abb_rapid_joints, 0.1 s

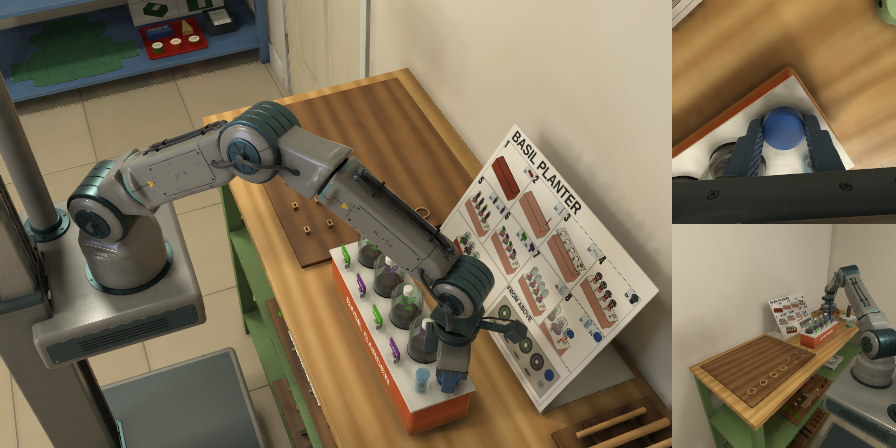R joints 38 49 -14 68 12 64 -24, 502 -461 104, 0 0 -100, -49 -87 0, 37. Torso joints 524. Base. Camera 112 -1039 1174, 23 65 -73, 94 -35 -1
MoveAbsJ [38.5,48.9,-14.3,68.3,12.0,64.1,-24.0], vmax, fine, tool0;
g_MoveTo 36.7;
Set_torso [523.8];
Set_base [0.0,0.0,0.0];

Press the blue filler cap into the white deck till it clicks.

MoveAbsJ [38.4,48.6,-14.3,68.9,12.0,63.8,-24.0], vmax, fine, tool0;
g_MoveTo 50.7;
Set_base [0.1,0.0,0.0];
